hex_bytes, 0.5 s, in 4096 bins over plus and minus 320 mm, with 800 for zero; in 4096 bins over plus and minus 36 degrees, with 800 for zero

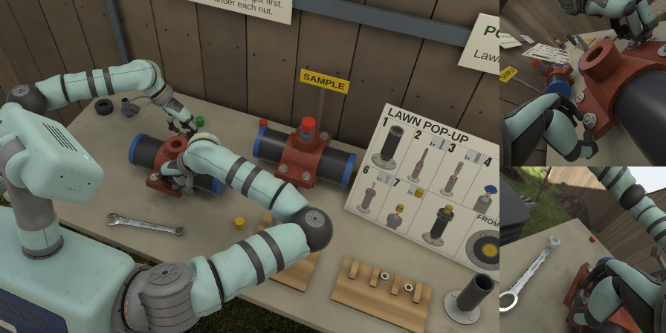R -196 939 700, 0 100 0, -88 0 48, 11, tips 14 23 91, 14 56 92, 5 37 62. L -193 939 892, 0 100 0, -95 0 32, 11, tips 15 -22 91, 15 -56 92, 5 -36 62. Base. Camera 1018, 0 77 63, 100 1 0

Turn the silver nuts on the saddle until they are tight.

7BC86F805800800800E007F87FE8018008008008008008008467947FD800800800E1F7F87FE7FE800800800800800800800800800
